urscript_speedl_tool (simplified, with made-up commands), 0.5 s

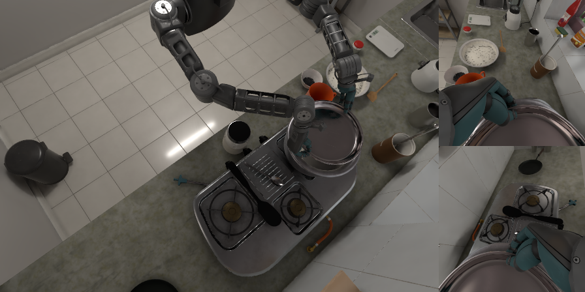R 443 928 319, 73 68 -9, -60 57 -56, 0, tips 15 42 123, 23 55 124, 7 54 124, -10 43 56. L 637 928 508, 6 69 -73, -59 -56 -58, 0, tips 15 -43 123, 23 -55 124, 6 -54 124, -10 -44 55. Base. Camera 1256, 9 94 33, 100 -9 0

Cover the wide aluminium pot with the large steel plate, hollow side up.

right: speedl(in_tool([-0.007, 0.032, 0.046, -0.01, -0.01, -0.01]), a=5)
right: rq_move(255)
right: set_thumb([0.000, 0.000, 0.000])
right: set_index([0.001, 0.002, 0.002])
right: set_middle([0.000, 0.000, 0.000])
right: set_ring([0.000, 0.000, 0.000])
left: speedl(in_tool([-0.008, -0.028, 0.048, 0.00, -0.01, 0.00]), a=5)
left: rq_move(255)
left: set_thumb([0.000, 0.000, 0.000])
left: set_index([0.000, 0.000, 0.000])
left: set_middle([0.000, 0.000, 0.000])
left: set_ring([0.000, 0.000, 0.000])
set_base([0.000, 0.000, 0.000])
